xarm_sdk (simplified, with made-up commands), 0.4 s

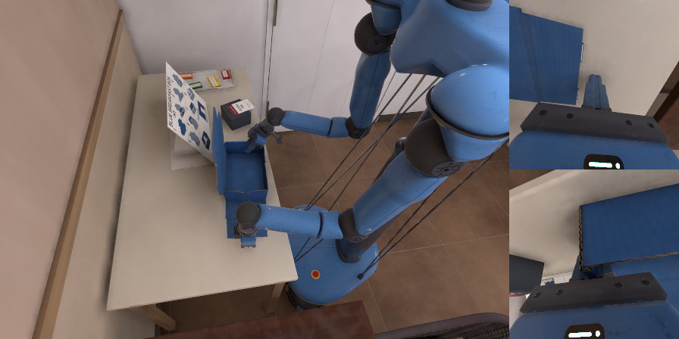R 444 -266 35, 52 2 -86, -3 100 0, 13. L 445 176 24, -1 0 -100, -3 100 0, 0. Base. Camera 455 564 1002, -3 -59 -80, -100 2 3
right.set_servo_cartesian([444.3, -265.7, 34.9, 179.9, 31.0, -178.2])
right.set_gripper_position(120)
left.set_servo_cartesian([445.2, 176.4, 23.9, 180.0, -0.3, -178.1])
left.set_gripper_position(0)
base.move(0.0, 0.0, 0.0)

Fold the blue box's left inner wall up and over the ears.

right.set_servo_cartesian([444.4, -265.6, 35.1, 179.8, 31.1, -178.2])
right.set_gripper_position(37)
left.set_servo_cartesian([446.4, 161.5, 6.8, 180.0, -0.2, -178.1])
base.move(-0.1, 0.4, 0.1)
